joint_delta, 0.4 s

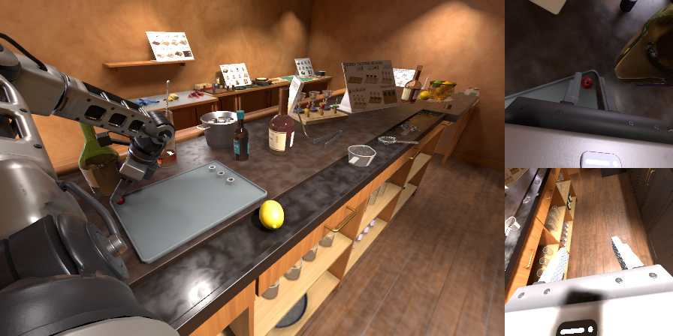R joints 112 64 -91 120 62 -64 -124, 530 -232 247, 84 12 -53, 14 -99 0, 76. L joints 12 116 -47 96 -90 86 143, 159 644 41, -53 31 -79, 50 87 0, 26. Torso joints 485. Base. Head 48 30. Camera 101 67 383, 58 64 -50, 74 -67 0

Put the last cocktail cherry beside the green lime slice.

L491482496497488488513500 B500500500 E499500
